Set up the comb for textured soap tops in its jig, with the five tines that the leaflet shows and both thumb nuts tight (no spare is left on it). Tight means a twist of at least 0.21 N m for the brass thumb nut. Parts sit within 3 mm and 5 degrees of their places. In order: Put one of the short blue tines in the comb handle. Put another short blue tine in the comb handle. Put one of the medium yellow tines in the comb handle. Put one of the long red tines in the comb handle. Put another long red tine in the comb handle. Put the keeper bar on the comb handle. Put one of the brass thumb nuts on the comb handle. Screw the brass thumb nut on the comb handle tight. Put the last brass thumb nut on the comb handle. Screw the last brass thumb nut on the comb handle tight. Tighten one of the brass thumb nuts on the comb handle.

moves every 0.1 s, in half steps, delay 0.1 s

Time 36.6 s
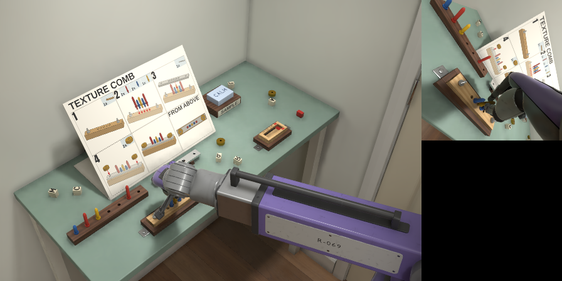C543 R477740456527592528429500571000t515541622i516560622m506533575r492529567l483531560e509691414

R502510501
R502506501
hold
Rt501507497
hold
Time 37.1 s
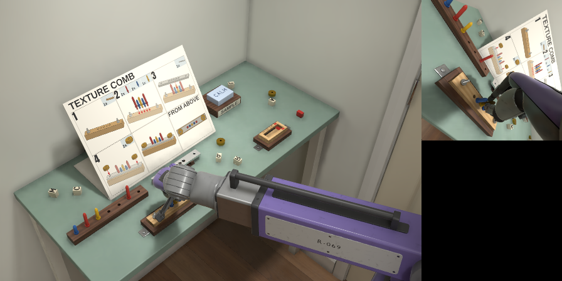C543 R477742456527592528429500571000t515541622i516560622m506533575r492529567l483531560e509692414

hold
Rt501504499i500497500
Rt500500501i500501500m500500501r500500499l500500499
Rt500499500m500500501r500500499l500500499
Ri500501500m500501500r500500501l500500501
Rt500500499i500501500m500500499r500500501l500500501
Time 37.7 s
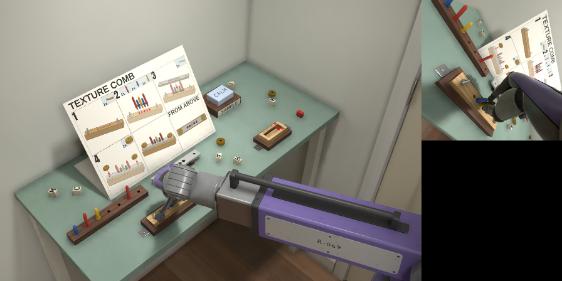C543 R477742456527592528429500571000t516539623i516561622m506533576r492529567l483531559e509692414

Rt500499499i500502500
Rt500495500i499505501m500500501
Rt500490500i499507501m500500505r499500503l500501504
Ri499505501m500501506r499500505l500501505
Ri500501500m500501506r499500505l500501505
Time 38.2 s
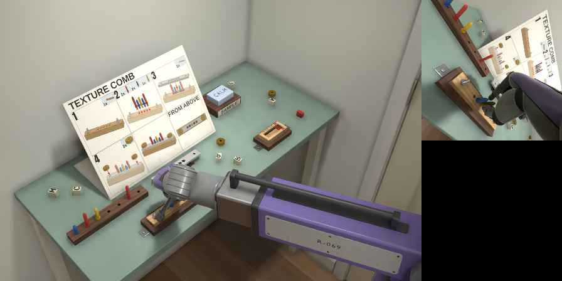C543 R477742456527592528429500571005t516531622i515568623m506534579r492529571l482531563e509692414

Ri500498500m500501505r500500504l500501504
Rm500501504r500501503
R502488499m500501503r500501503l500501502
R502466499m500502503l500501502
R488452503r500501502l500500504
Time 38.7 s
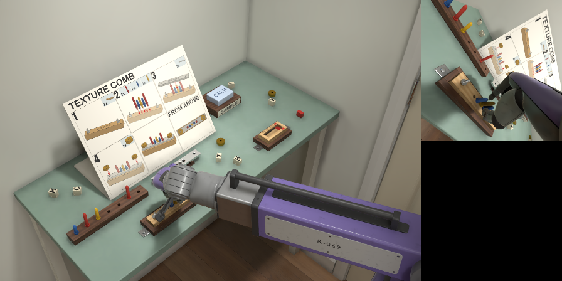C543 R477741456527592528429500571006t515529622i515566623m506535585r492530576l482532567e509690414

R463454508
R431468514l500500501
R404484519l500500501
R392494522
R390500521500500500500
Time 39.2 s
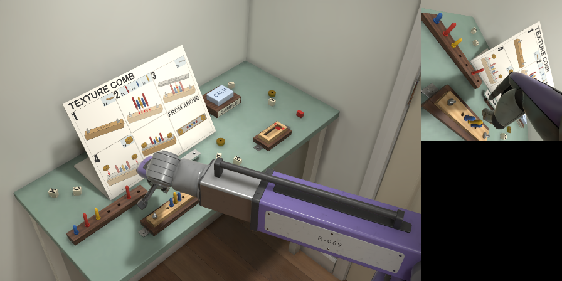C543 R463733458528592527429500571007t515529622i515566623m506536587r492531578l482532570e491684418

R405506517
R433522513
R463534508
R486542504
R498534501
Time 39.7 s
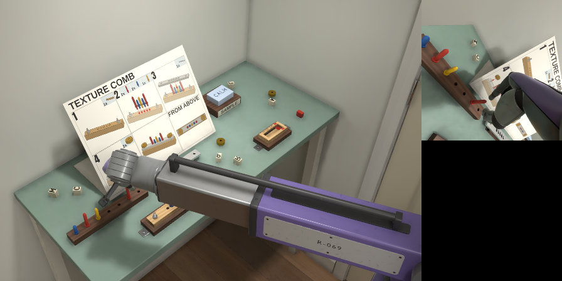C543 R445738461528592527430501571007t515529622i515566623m506537587r492531578l482532570e476690421

hold
R504504499
hold
hold
Rt499502500i500498500
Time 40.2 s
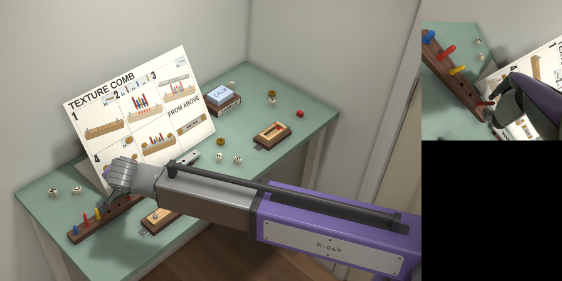C543 R444742461528592527429500571007t515529622i515566623m506537587r492531578l482532570e476692421

Rt500505500i501495499
Rt500505500
Rt500505500i500498500
Rt499504500i499502501
Rt499504500
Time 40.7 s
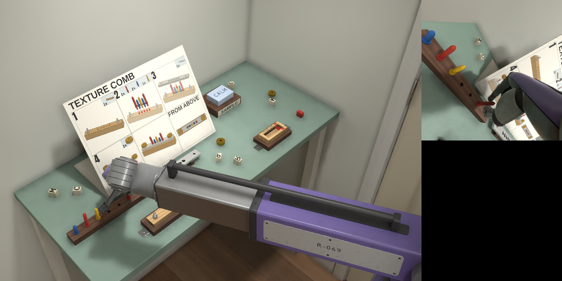C543 R444742461528592527429500571000t515536622i516563622m506537587r492531578l482532570e476692421

Rt500505500i500499500
Rt501505500i501496499
Rt500505500i500495499
Rt500505499
Rt500504498i499503501m500499499r500500499l501500500
